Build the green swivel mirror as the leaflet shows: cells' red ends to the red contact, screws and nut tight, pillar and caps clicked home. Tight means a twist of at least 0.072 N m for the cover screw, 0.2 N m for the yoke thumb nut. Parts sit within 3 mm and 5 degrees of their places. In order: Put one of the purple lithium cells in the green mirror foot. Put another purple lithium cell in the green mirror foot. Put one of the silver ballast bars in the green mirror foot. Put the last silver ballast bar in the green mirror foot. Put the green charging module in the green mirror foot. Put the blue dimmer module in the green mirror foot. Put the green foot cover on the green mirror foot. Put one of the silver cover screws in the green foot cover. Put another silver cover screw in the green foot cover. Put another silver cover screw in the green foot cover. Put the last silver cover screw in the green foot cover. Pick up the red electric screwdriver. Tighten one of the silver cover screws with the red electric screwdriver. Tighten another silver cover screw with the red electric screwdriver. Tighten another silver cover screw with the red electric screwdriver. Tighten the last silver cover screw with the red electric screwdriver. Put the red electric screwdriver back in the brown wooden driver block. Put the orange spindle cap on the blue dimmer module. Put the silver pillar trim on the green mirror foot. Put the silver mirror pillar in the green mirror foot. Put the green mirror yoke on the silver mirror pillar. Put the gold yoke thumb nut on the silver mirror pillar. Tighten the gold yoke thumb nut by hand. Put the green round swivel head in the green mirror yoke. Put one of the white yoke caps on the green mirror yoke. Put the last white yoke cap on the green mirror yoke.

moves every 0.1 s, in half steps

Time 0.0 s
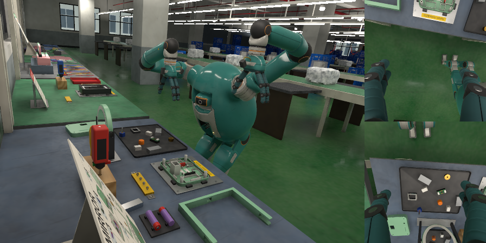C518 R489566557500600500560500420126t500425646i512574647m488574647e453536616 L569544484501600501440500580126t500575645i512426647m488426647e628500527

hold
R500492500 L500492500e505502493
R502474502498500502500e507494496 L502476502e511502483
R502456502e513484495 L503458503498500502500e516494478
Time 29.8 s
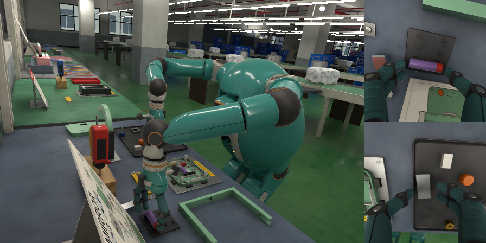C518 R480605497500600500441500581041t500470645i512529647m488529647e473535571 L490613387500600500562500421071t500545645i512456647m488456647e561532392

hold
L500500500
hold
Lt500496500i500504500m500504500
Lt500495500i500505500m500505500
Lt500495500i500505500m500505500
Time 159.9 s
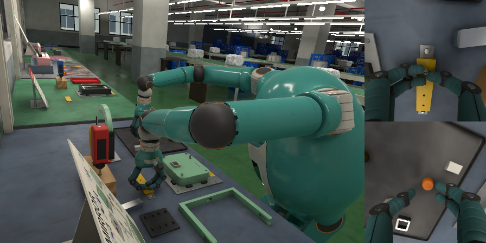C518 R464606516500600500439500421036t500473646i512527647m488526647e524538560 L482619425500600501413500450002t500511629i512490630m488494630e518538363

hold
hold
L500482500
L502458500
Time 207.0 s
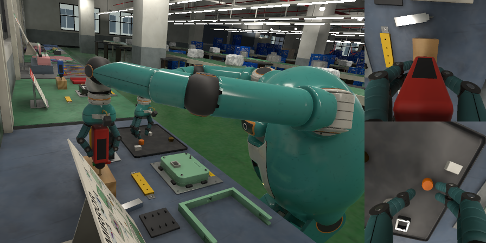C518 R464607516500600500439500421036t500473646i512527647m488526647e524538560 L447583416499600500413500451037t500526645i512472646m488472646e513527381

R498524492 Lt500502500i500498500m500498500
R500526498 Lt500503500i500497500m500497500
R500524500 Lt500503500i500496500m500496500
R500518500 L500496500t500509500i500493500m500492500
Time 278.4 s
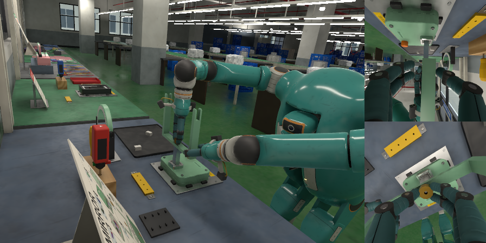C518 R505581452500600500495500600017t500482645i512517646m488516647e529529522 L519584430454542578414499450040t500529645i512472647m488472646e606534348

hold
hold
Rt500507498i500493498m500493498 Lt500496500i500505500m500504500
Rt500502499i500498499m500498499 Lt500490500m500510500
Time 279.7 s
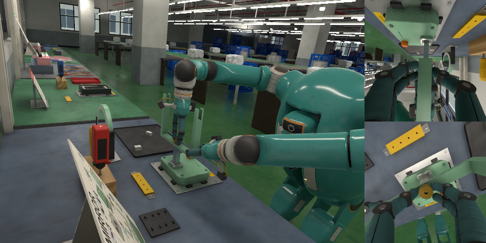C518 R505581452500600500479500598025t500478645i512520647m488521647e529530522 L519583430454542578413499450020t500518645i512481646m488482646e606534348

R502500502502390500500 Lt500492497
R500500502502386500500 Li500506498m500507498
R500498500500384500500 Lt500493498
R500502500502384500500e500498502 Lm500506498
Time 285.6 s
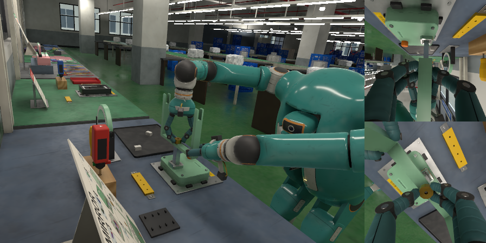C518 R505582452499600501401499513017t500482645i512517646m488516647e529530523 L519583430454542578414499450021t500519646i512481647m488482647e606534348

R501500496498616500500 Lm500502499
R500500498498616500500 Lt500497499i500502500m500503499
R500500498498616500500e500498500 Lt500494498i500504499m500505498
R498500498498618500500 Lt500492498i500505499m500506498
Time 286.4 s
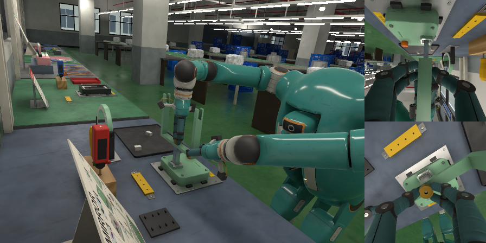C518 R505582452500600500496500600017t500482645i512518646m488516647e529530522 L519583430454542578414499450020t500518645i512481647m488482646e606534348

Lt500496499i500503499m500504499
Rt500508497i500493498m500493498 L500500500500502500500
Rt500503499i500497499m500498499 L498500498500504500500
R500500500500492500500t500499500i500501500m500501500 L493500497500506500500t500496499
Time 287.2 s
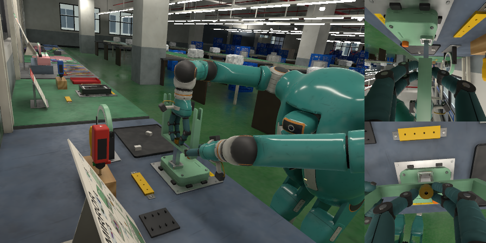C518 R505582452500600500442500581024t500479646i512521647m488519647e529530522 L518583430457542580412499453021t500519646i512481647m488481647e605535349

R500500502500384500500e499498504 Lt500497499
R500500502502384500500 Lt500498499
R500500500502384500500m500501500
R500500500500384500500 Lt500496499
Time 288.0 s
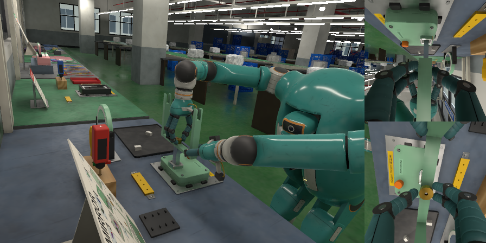C518 R505582452500600500432500427025t500478646i512521647m488521647e529530523 L518583430457542580412499453021t500519645i512481647m488482647e605535349

R500500502502384500500e500496502 Lm500505498
R500500500502384500500
R498500500502384500500
R498502500502384500500
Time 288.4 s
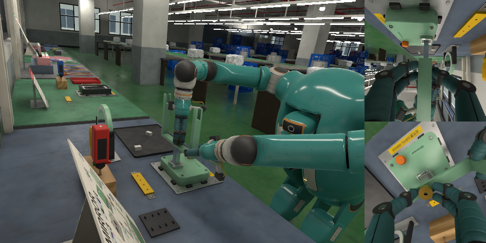C518 R505582452499600500513500401025t500478646i512521647m488521647e529530523 L518583430457542580412499453020t500519645i512481647m488482646e605535349

R500500500500384500500e500496500
R500498498500384500500
R500498498502384500500
R500502500502386500500
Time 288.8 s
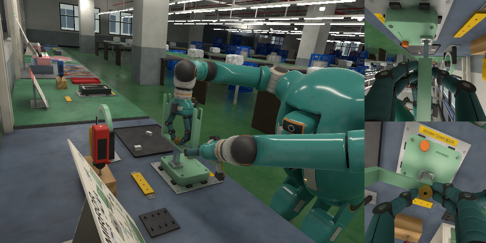C518 R505581452499600500579500439025t500478646i512521647m488521647e529530523 L518583430457542580412499453020t500519645i512481647m488482646e605535349

R500500498502384500500
R500500498502384500500e500496498
R500500498502382500500
R500500500502384500500
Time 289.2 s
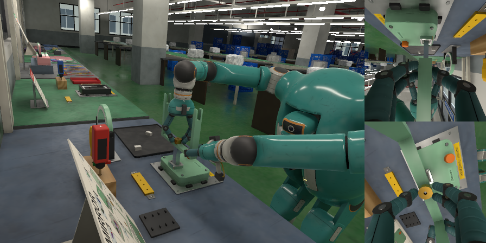C518 R505582452500600500594500533026t500478646i512521647m488521647e529530522 L518584430457542580412499453020t500519645i512481647m488482646e605535349

R502500500500384500500
R502500500500392500500e500496502
R500500500500434500500
R500500500500478500500
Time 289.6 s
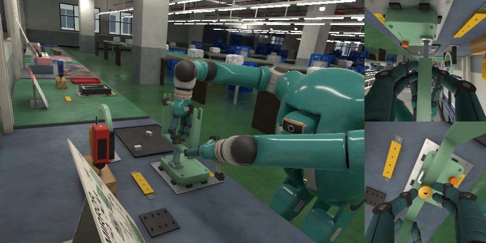C518 R505581452499600500549501587026t500478646i512521647m488521647e529530522 L518583430457542580412499453020t500519645i512481647m488482646e605535349

R500502500
hold
Rt500504500i500496500m500495500
Rt500505500i500495500m500494500
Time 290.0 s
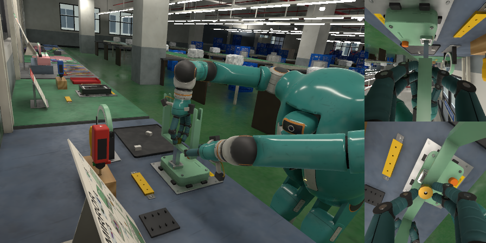C518 R505582452500600500548501588022t500480646i512520647m488519647e529530522 L518583430457542580412499453020t500519645i512481647m488482646e605535349

Rt500505500i500495500m500494500
Rt500500499i500495500m500499500
Rt500505498i500497498m500496498
Rt500509496i500494497m500493497
R500500500500508500500t500511496i500494497m500492497
R500500500500548500500t500509497i500495498m500494498
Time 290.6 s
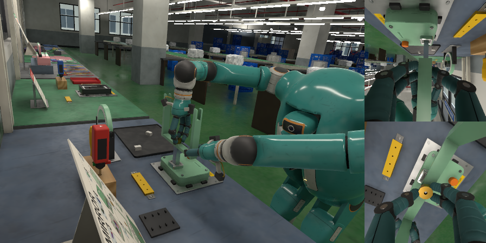C518 R505582452500600500550500587018t500481645i512517646m488516647e529530522 L518583430457542580412499453020t500519645i512481647m488482646e605535349

R500500500500592500500
R498500502498612500500
R500500502498614500500t500509497i500494498m500494498e500494502
R500500502500616500500t500510497i500493498m500493498
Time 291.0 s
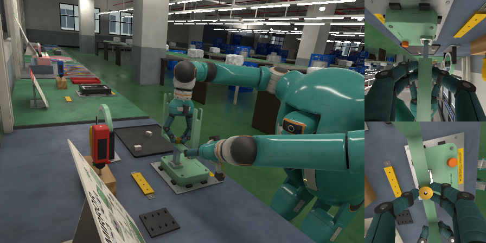C518 R505582452500600500593501537018t500481645i512517646m488516647e529530523 L518583430457542580412499453020t500519645i512481647m488482646e605535349

R500500502500616500500t500511496m500492497
R500500502498618500500i500493498
R503500503498616500500e499496504
R503500503498616500500
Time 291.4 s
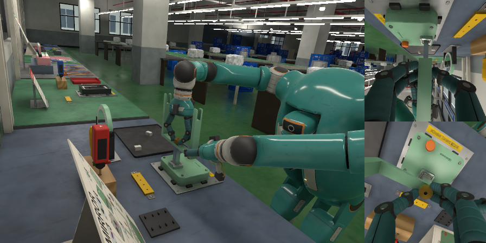C518 R505582452499600500582500443017t500481645i512517646m488515646e529530523 L518583430457542580412499453020t500519645i512481647m488482646e605535349

R502500502500616500500
R504500501500614498500
R504500501498616500500e500496502
R504500501498618500500
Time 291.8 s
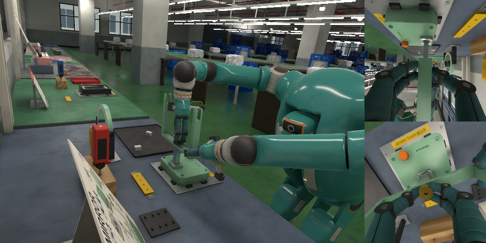C518 R505582452499600500507500400017t500481645i512517646m488516646e529530523 L518583430457542580412499453020t500519645i512481647m488482646e605535349

R506500499498614500500
R504500499498616500500
R503500497498616500500e500496500
R503500497498616500500
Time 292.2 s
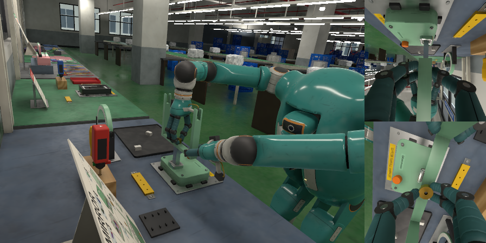C518 R505582452499600500436500423017t500482645i512517646m488516646e529530523 L518583430457542580412499453020t500519645i512481647m488482646e605535349

R503498497498616500500
R503500497498618498500
R501500496498616500500e500496498
R501500496498614500500
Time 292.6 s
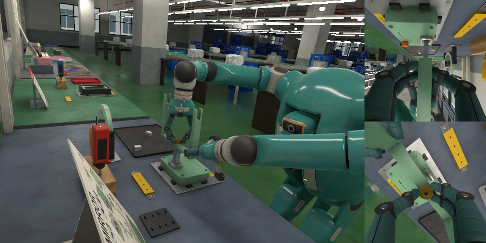C518 R505582452500600500400500502017t500482645i512517646m488516646e529530523 L518583430457542580412499453020t500519645i512481647m488482646e605535349

R502500498498616500500
R500500498498616500500e502496498
R500500498498616500500
R500500498498616500500
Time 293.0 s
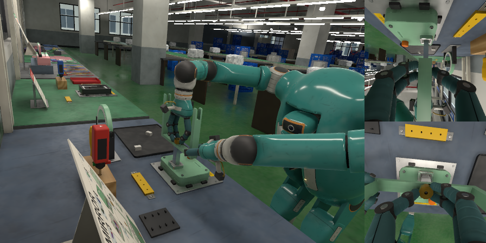C518 R505582452500600500446500584017t500482645i512517646m488516646e529529523 L518583430457542580412499453020t500519645i512481647m488482646e605535349

R498500498500608500500
R498500498500566500500
R500500500500522500500
R500500500500504500500
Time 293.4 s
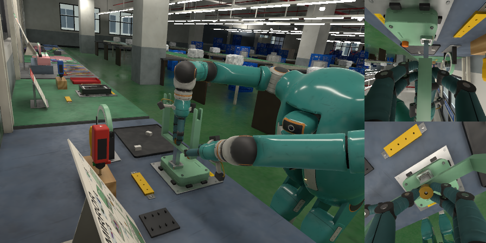C518 R505582452500600500495500600017t500482645i512517646m488516646e529530522 L518583430457542580412499453020t500519645i512481647m488482646e605535349

hold
Rt500508498i500494498m500494498
Rt500503499i500498499m500498499
Rt500499500i500501500m500501500
Rt500498500i500502500m500502500
Rt500498500i500502500m500502500
hold
R500500500500492500500i500501500
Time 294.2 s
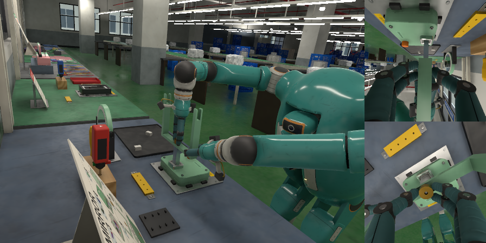C518 R505582452500600500496500600023t500479645i512520647m488519647e529530522 L518583430457542580412499453020t500519645i512481647m488482646e605535349

R500500500500452500500e498492502
R500500502500410500500
R500500502500390500500
R500498500502386500500m500502500
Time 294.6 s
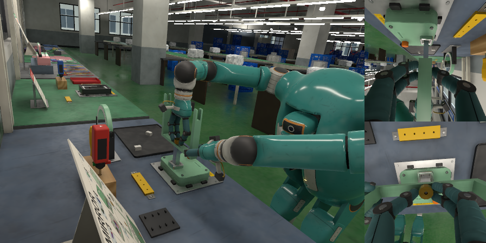C518 R505582452500600500442500582023t500479645i512520647m488519646e529530523 L518583430457542580412499453020t500519645i512481647m488482646e605535348

R500500500502384500500
R502500500502386500500e502496502
R502500502500386500500t500499500
R500500502500386500500
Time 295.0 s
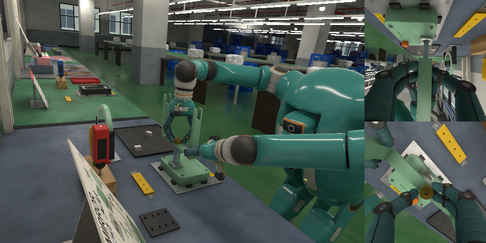C518 R506582452499600500402499518024t500479645i512520647m488520647e529529523 L518583430457542580412499453020t500519645i512481647m488482646e605535349

R500504502502386500500
R500500500502384500500e500496500
R498500500502386500500
R498498500502386500500
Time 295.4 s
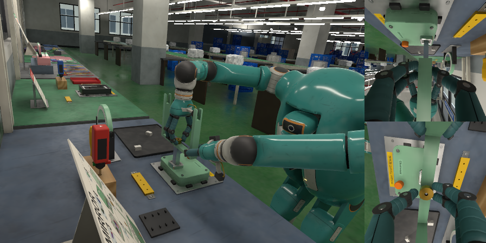C518 R505582452499600500430500429025t500478645i512520647m488521647e529530523 L518583430457542580412499453020t500519645i512481647m488482646e605535349

R500500500502386500500
R500500500502384500500
R498500500502384500500e500496502
R498500500500386500500
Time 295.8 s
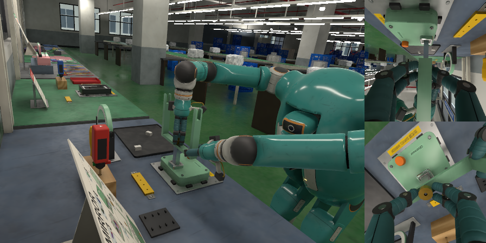C518 R505582452499600500510500401025t500478645i512520647m488521647e529530523 L518583430457542580412499453020t500519645i512481647m488482646e605535349

R500500500502386500500
R500500500502386500500
R500500498502386500500e500496498
R498500498502386500500
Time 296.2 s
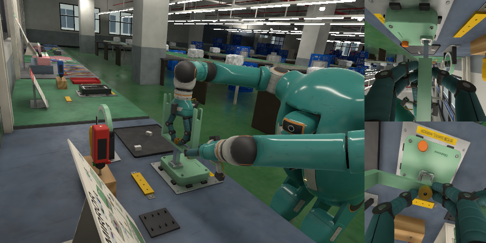C518 R505582452499600500576500435025t500478645i512520647m488521647e529530523 L518583430457542580412499453020t500519645i512481647m488482646e605535349

R500500498502386500500
R500500500502394500500
R500500500500434500500
R500500500500476500500
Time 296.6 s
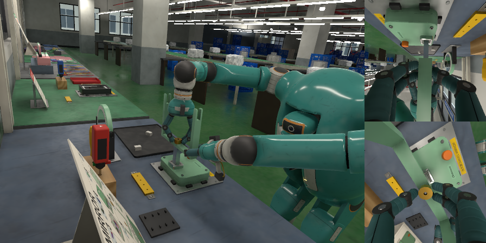C518 R505582452499600500599501511025t500478645i512520647m488521647e529531523 L518583430457542580412499453020t500519645i512481647m488482646e605535349

hold
hold
Rt500504500i500496500m500496500
Rt500505500i500495500m500495500
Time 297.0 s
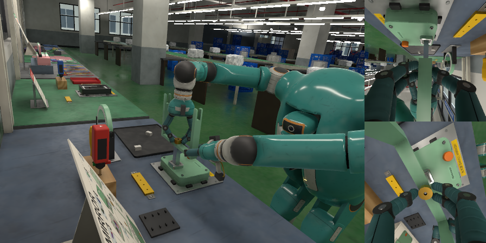C518 R505582452499600500599501513024t500479645i512520647m488520646e529531522 L518583430457542580412499453020t500519645i512481647m488482646e605535349

Ri500495500
Rt500499500i500495500m500495500
Rt500506498i500496499m500496499
Rt500516493i500489495m500489495
Rt500526488i500483492m500483492
Rt500527487i500482492m500481492
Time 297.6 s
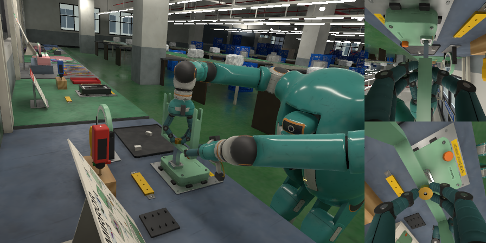C518 R505582452499600500599501513017t500481645i512515646m488516646e529531522 L518583430457542580412499453020t500519645i512481647m488482646e605535349

R500498500500508500500i500482492
R502498500500546500500e500494500
R502498500498586500500
R502498500498604500500
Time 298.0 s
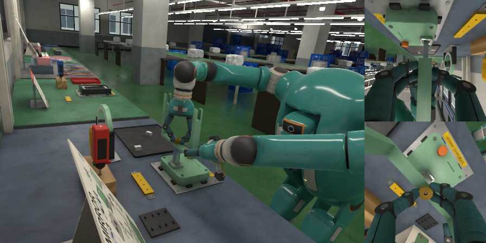C518 R505582452499600500598501479016t500482645i512515646m488515646e529530523 L518583430457542580412499453020t500519645i512481647m488482646e605535348

R502500502498610500500e500496502
R502500500498610500500
R502500500498608500500
R502500500498608500500
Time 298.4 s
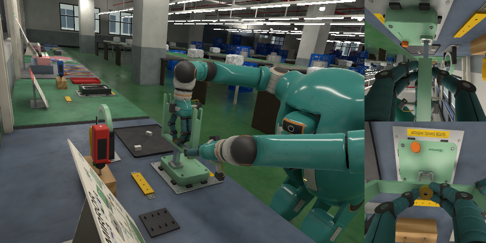C518 R505582452499600500551500414016t500482645i512515646m488516646e529530523 L518583430457542580412499453020t500519645i512481647m488482646e605535349

R502498500498610500500e500496500
R502500500500608500500
R502500500498608500500
R502500500498608500500
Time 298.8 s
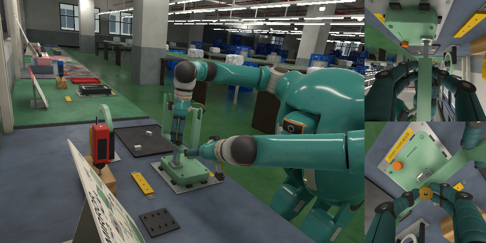C518 R505582452499600500471500404016t500482645i512515646m488516646e529530523 L518583430457542580412499453020t500519645i512481647m488482646e605535349

R502500500498610498500e500496500
R502500498498608500500
R502500498500604500500
R502500500500592500500
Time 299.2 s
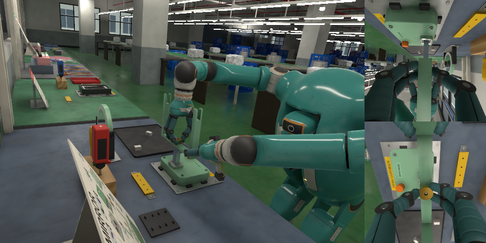C518 R505582452500600500410500456016t500482645i512515646m488516646e529530523 L518583430457542580412499453020t500519645i512481647m488482646e605535349

R500500500498574500500
R500498498498566500500e500496502
R500498498500566500500
R500500498500566500500
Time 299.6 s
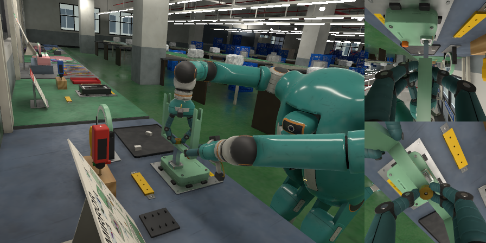C518 R505582452500600500400500508016t500483645i512516646m488516646e529530522 L518583430457542580412499453020t500519645i512481647m488482646e605535349

R500500498498564500500
R500498500498566500500
R500498500500562500500
R500500498500538500500e500492498
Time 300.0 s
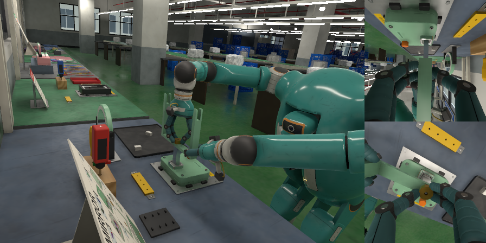C518 R505582452500600500416500554016t500483645i512516646m488516646e529531522 L518583430457542580412499453020t500519645i512481647m488482646e605535349

hold
R500498500500502500500t500524488i500481492m500480491
hold
R500500500500506500500
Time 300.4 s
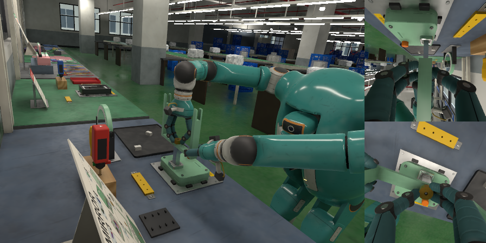C518 R505582452500600500419500558016t500483645i512515646m488516646e529529522 L518583430457542580412499453020t500519645i512481647m488482646e605535349

R500498500498526500500
R500498500498548500500
R500500500500558500500
R500500500500560500500
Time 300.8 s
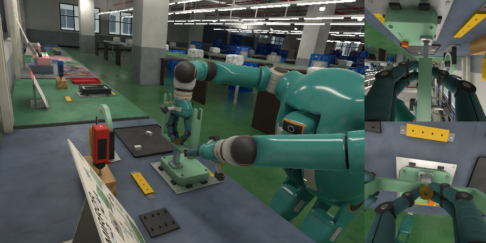C518 R505582452500600500435500576016t500483645i512515646m488516646e529530523 L518583430457542580412499453020t500519645i512481647m488482646e605535349

R500498500500560500500
R500498500500556500500
R500500500500534500500
R502500502500512500500
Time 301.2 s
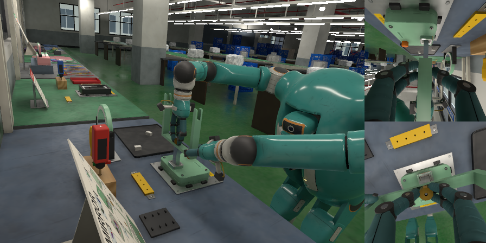C518 R505582451500600500472500596015t500483645i512514646m488517646e529530522 L518583430457542580412499453020t500519645i512481647m488482646e605535349

hold
hold
R502500502500526500500
R502498502500546500500e500494500
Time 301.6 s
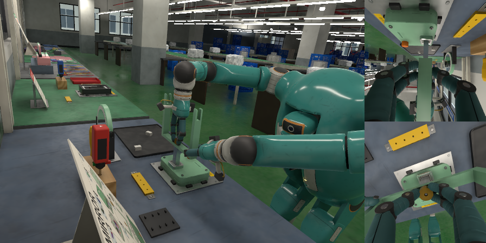C518 R505582452499600500476500597015t500483645i512513646m488517646e529530522 L518583430457542580412499453020t500519645i512481647m488482646e605535349

R504500501500532500500i500485493m500478490
R504500501500512500500
hold
hold
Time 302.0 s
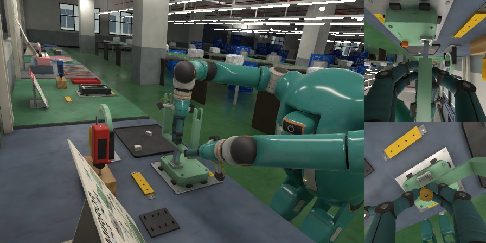C518 R504582452499600500495500600015t500483645i512512645m488518646e529530522 L518583430457542580412499453020t500519645i512481647m488482646e605535348

R502500500500500500500i500487494
hold
hold
R502498502
R500500500
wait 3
R504500501500488500500t500517493i500491496m500483494 Lt500496498i500502499m500503499
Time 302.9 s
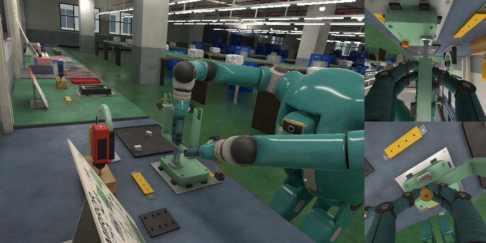C518 R504582451499600500494500600015t500483645i512512645m488518646e529530522 L518583430457542580412499453020t500519645i512481647m488482646e605535349

R506498501500478500500t500505498i500497499m500495498 Lt500499500i500501500m500501500
R506498501500484498500t500499500i500501500m500501500 Lt500501500i500499500m500499500
R506496501500492498500t500498500i500502500m500502500 L502498498t500502500i500498500m500498500
R504476501500494500500t500497500i500503500m500503500 L511490483t500504500i500496500m500496500
